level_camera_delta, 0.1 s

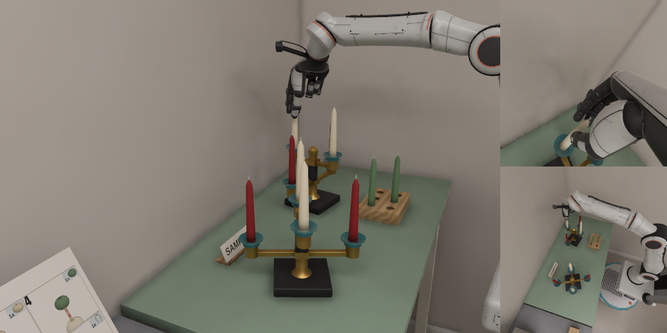R 127 326 1385, -17 98 8, -2 -8 100, 18, tips 22 45 176, 34 84 178, 9 85 178, -14 60 81, -31 58 74. Base. Camera 627, -1 34 94, 100 3 0

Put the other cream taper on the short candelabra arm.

R500500500500500500510t499497500i500507500m500506500r500498507l501498505 B500500500
